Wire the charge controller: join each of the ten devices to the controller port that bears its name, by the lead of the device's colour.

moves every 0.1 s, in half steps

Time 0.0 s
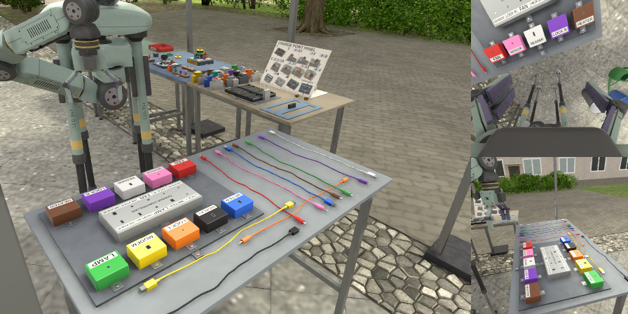C527 R399582496500600500407500463120e321561518

hold
B503498500
B511492500
B521484500
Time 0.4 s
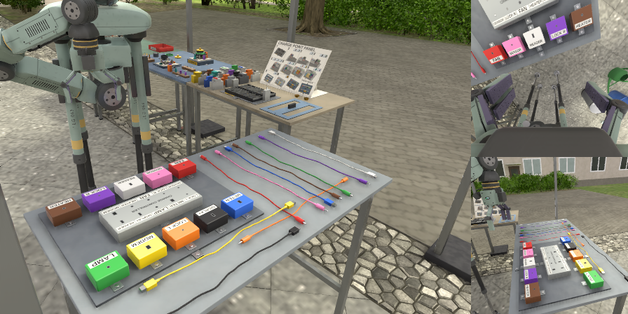C527 R398581493500600500407500463120e320561515

B531477499
B539471499
B546466499
B550462500
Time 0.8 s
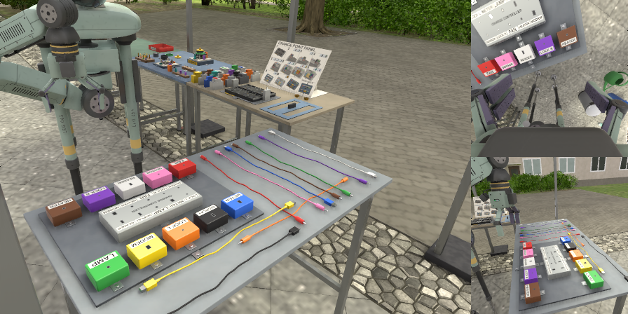C527 R392582471500600500407500463120e315561496

B551462499
B550462499
B547465499
B541469500
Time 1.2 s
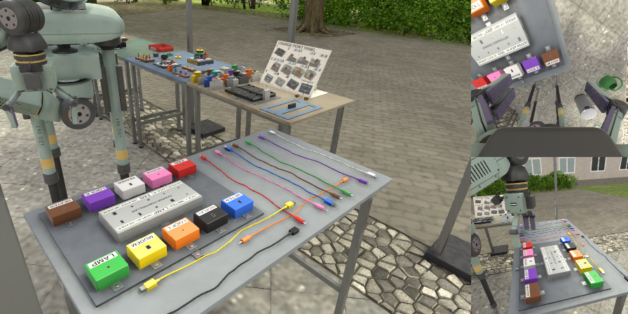C527 R384582445500600500407500463120e308561471

B533476500
B525482500
B514490500
hold
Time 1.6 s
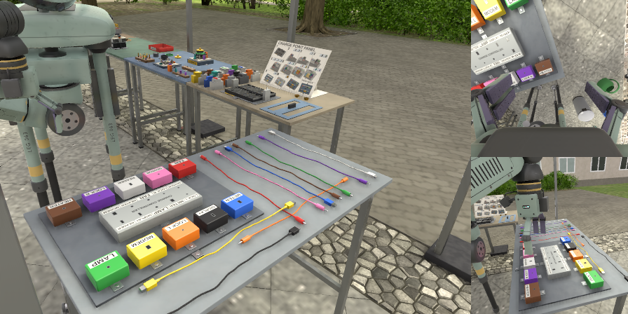C527 R382582434500600500407500463120e304561457

hold
hold
hold
hold
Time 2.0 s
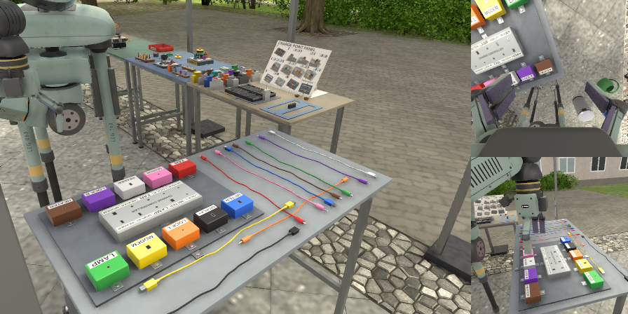C527 R382582435500600500407500463120e304561457

hold
hold
R500516500497500499460
R500536500492500498460
R502562499486504494460
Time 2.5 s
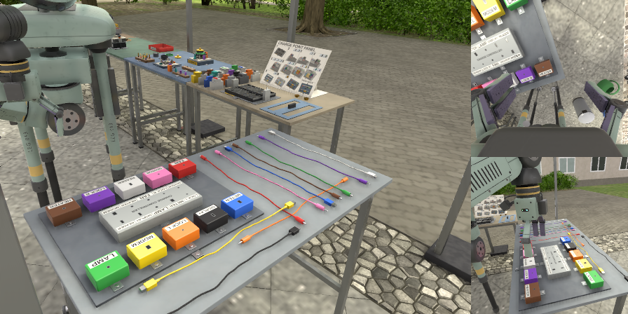C527 R382585435501600497407500463116e303563457

R507578496483512493460
R527556483494536497460e501494502
R548522467504560500460e538448491
R558502460510572502460
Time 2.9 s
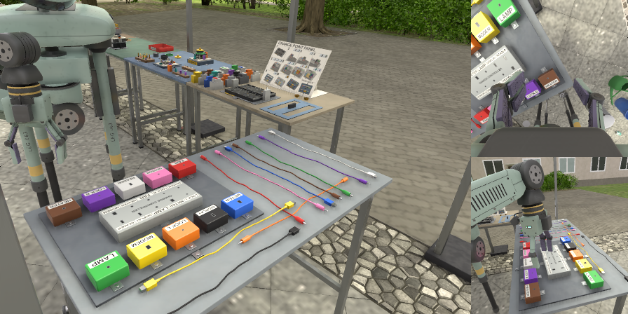C527 R387597431501600492401500488082e303562457

R558500460511574499460e562468463
R556498461512574496460e558494451
R557500463511574494465e553506451
R558500464508574494500e549504460
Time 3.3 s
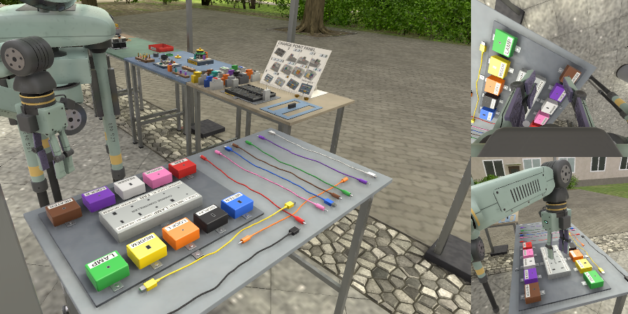C527 R400597423500600501410500543046e316558448

R558500464506576494500e546508464
R558500464505576493500e544508467
R558500464505576493500e542512468
R559500466503576494500e542508473
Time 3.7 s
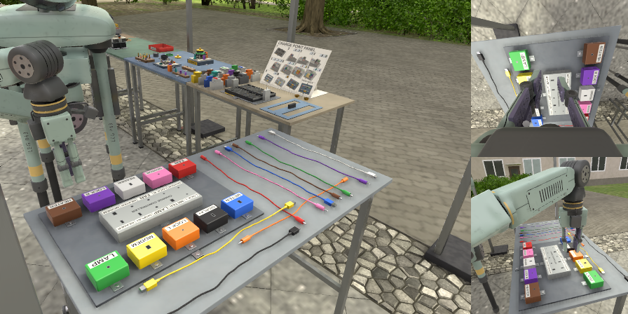C527 R412597415506600504447499585029e326560441

R560500468501576493500e543508475
R560500468499574494500e542506477
R560500468500574496500e549508476
R563500469498574496500e554504478
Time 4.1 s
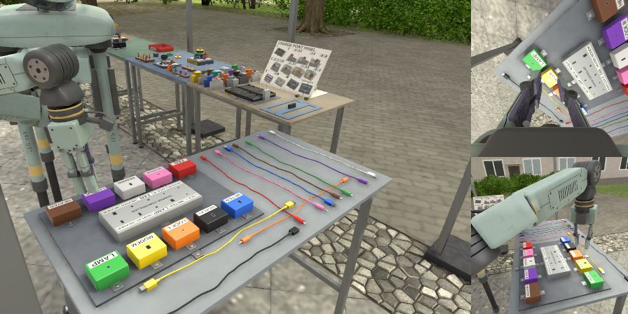C527 R425597408511599501500499600029e336561435

R565500470498576496500e559506480
R564500468499576498500e563496487
R566500467499576498500e571502485
R564500468497576499500e575500487
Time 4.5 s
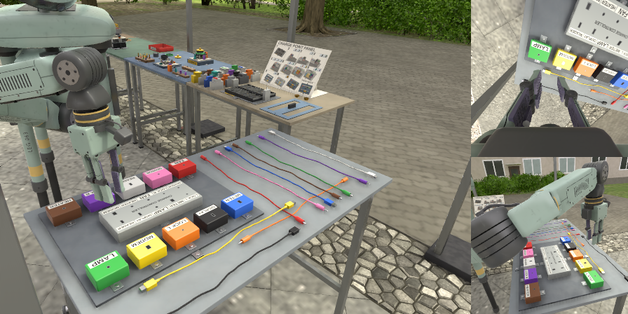C527 R440597401510599494554499584029e351562431

R563504469498576501500
R559512471500576500500
R553524476500574500500
R542540480501576502500
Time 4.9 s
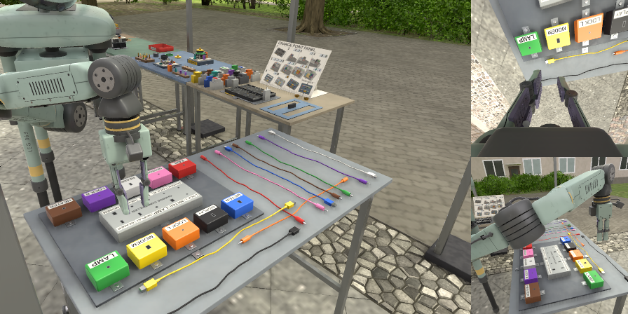C527 R452600395505599491591500542029e367561431

R531554486503576501500
R520570491504576500500
R512582496506576499500
R505586497506574499500
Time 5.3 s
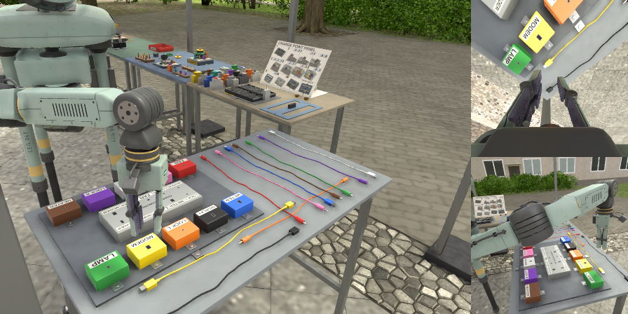C527 R457614393499600493599500486029e375565429

R504588498505574497500
R505586497506572494500
R505580497506568494500
R504562498505552497500
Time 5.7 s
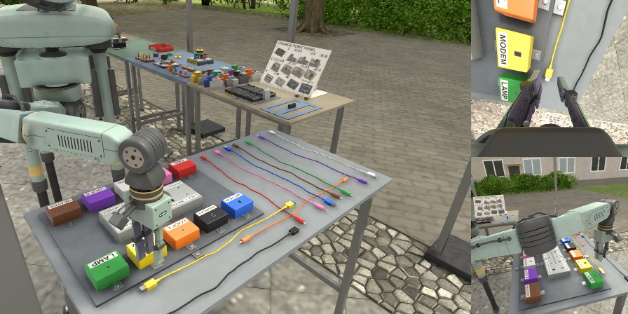C527 R458633392499600499578500437029e375572427

R502538499502532499500
R500516500499516498500
R500508500499508498500
hold
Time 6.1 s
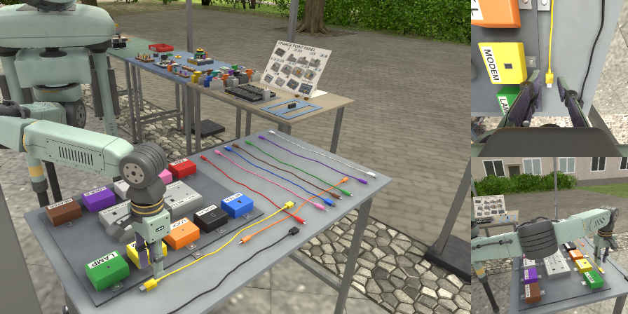C527 R459638392500600500567500425029e375574426

hold
hold
R510502506500500500484
R518506513
R522516516
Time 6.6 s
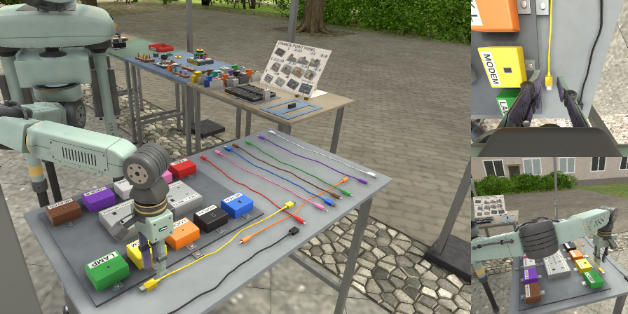C527 R461639393500600500567500425025e376574426

R518528513
R511536508
R504536503
R500532500
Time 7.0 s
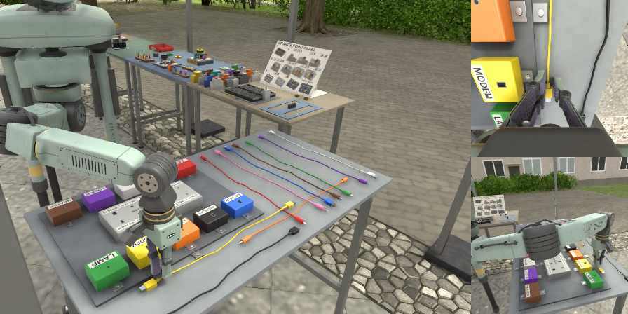C527 R463646395500600500567500425013e378578426

R499526498
R499516498
R500506500502500499487
R500502500
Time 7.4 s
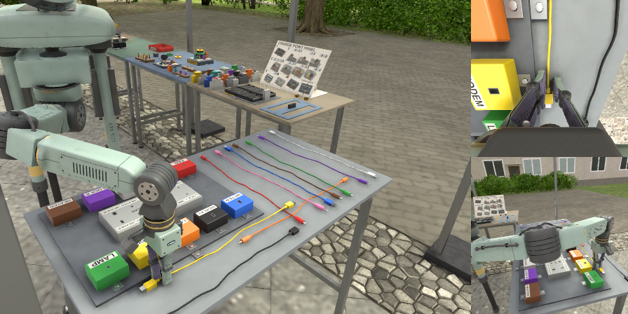C527 R463650395500600500567500425013e378579425

R500502500
R500502500
hold
hold
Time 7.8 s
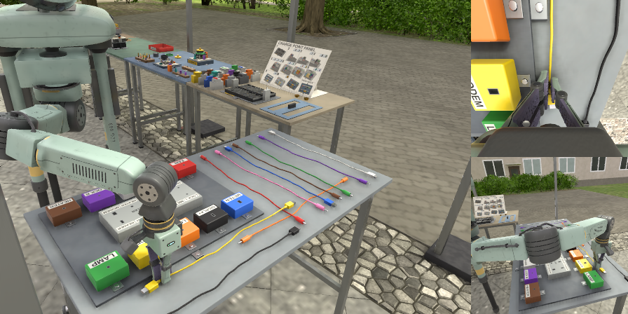C527 R463650395500600500567500425003e378580425

hold
hold
R509492495
R516486492
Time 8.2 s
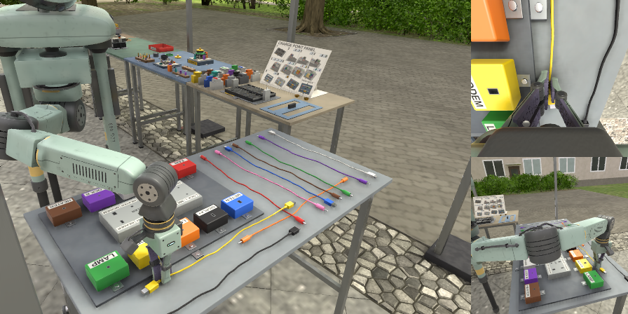C527 R464650395500600500566500425002e379580425

R521494489
R519508490498500501526
R512510493
hold
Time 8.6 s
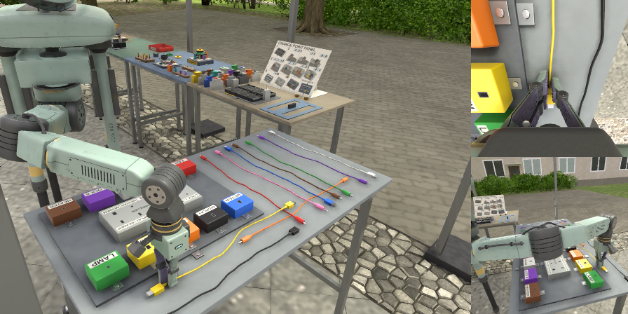C527 R467650393500600500567500425008e384581426

hold
hold
hold
hold
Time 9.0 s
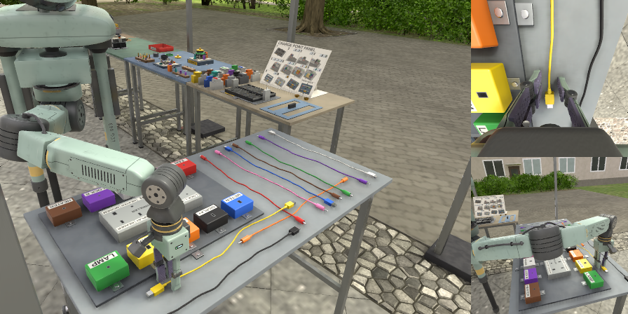C527 R467650393500600500566500425029e384581426

hold
R493492495500498500500
R486486487500496500500
R481486481500494500500
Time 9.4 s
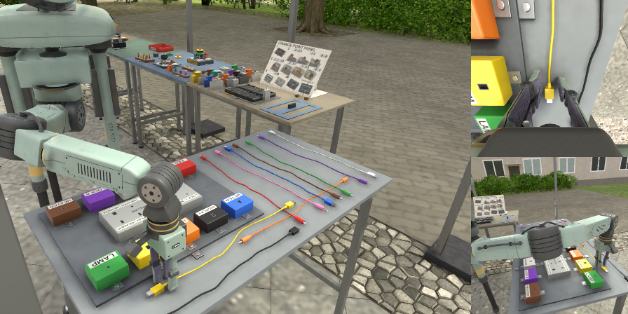C527 R466648391500600500568500427029e383580426

R479492482500494500500
R484506488
R494516497
R501516502
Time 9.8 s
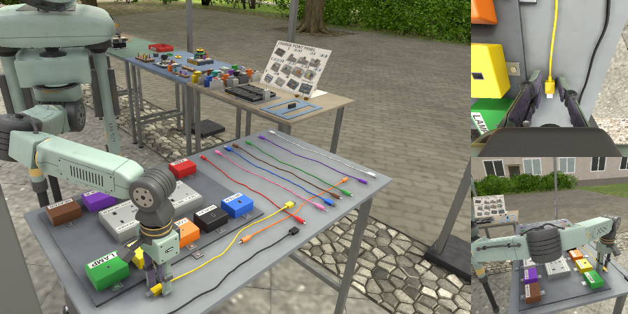C527 R463649389500600500569500428029e381581425

R502508499500500500486
hold
R500500500
hold
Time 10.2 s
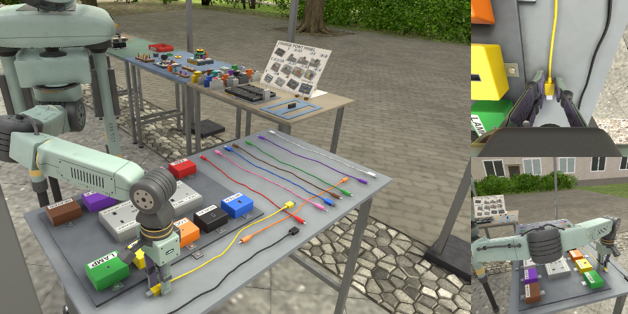C527 R463650389500600500569500428018e381581425

hold
hold
R500500500500500500496
hold
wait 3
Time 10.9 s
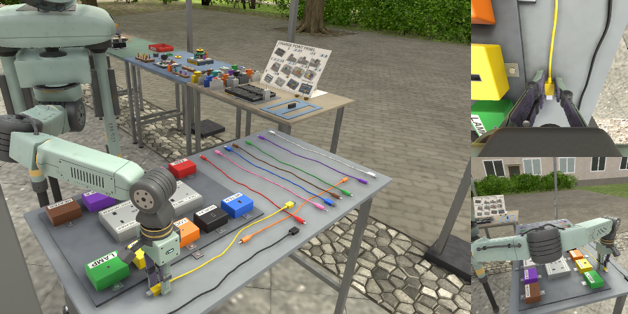C527 R463650389500600500569500428017e381581425

R500484500502494499500
R498466501503486496500
R498436508506474494500
R496418522511460494500
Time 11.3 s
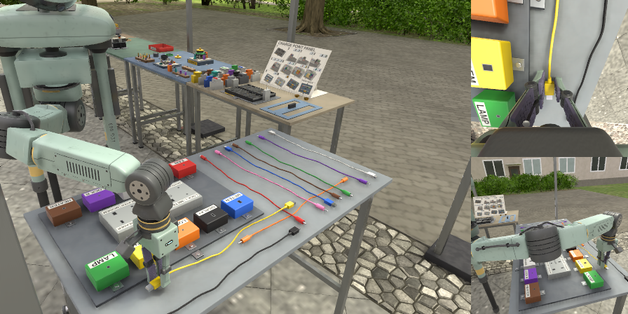C527 R463643390502600502577500436017e379579426

R496426552514444492500
R494450582518434491500
R495476600520430494500
R494492608520432496500
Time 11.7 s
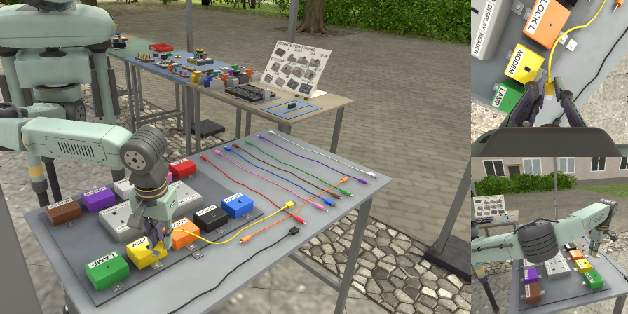C527 R462631405504599515597500477017e374576426

R495500614521432500500
R497502613522434502500
R499502616522430504500e530526497
R498504610520432508500e541524501
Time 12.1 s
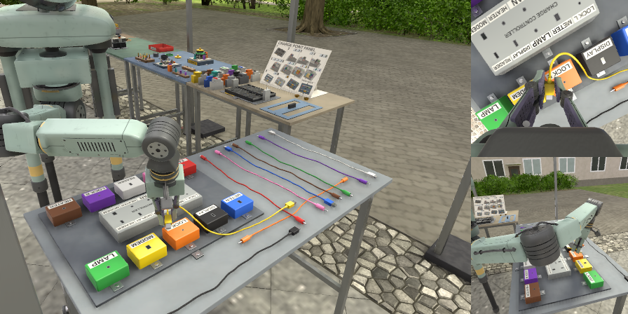C527 R461630429492595529596500528017e377579425

R498514598518436508500e551508507
R500528581516442509500e551500511
R503538544511460508500e540508508
R505540509505478504500e528506505
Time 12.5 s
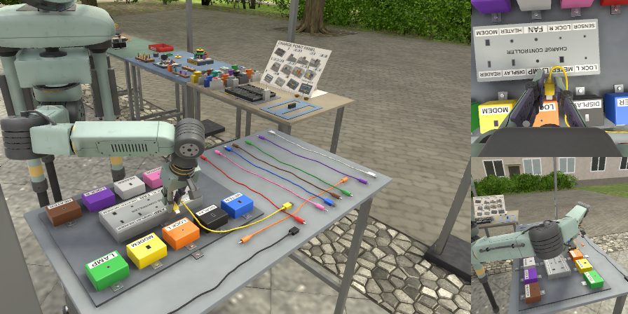C527 R461635446474591532577500564017e387581427

R509524491500490500500e514494506
R510502488495498496500e503480505
R509488491492500493500e493478504
R510484490490500490500e490478503
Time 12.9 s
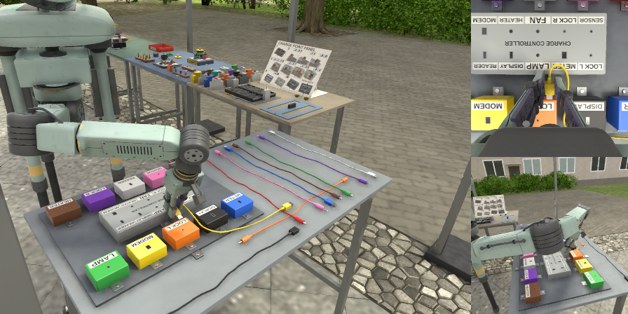C527 R462638444473592529574500567017e388578428

R514484484486500487500
R518486479486500487500
R520492478486502487500
R516496480489504488490
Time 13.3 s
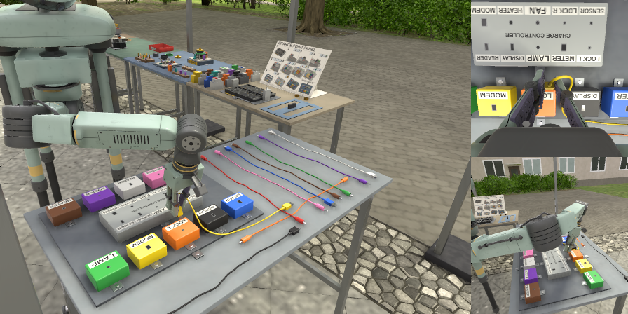C527 R465635441480596521574500567018e386575428

R508482489492514493500
R501468493496528497500
R493464483499548498500
R483472468502564499500
